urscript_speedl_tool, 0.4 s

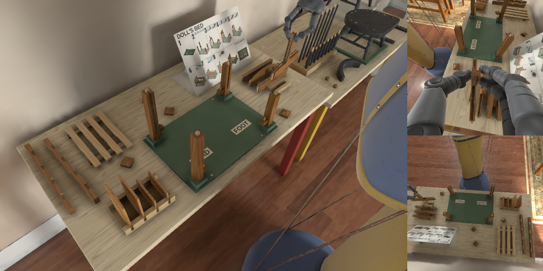R 399 641 1099, -44 74 -52, -77 0 64, 12, tips 0 -17 176, 15 18 178, -15 18 178. Base. Camera 1694, 2 77 64, 100 -2 0

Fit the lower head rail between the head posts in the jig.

speedl(in_tool([0.222, 0.019, -0.066, 0.29, 0.00, -0.29]), a=5)
rq_move(255)
set_thumb([0.000, 0.000, 0.000])
set_index([0.000, 0.000, 0.000])
set_middle([0.000, 0.000, 0.000])
set_base([0.000, 0.000, 0.000])
